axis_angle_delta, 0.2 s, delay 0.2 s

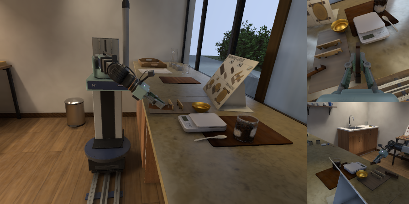R 787 332 65, 15 82 -56, 96 -25 -11, 11. Base. Camera 1541 178 352, -93 15 -34, 14 99 5

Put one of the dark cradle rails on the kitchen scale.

position: 1.1 2.4 2.8; rotation: 0.63 -0.64 -0.45 14.0; gripper: 0.0
base: 0.0 0.0 0.0
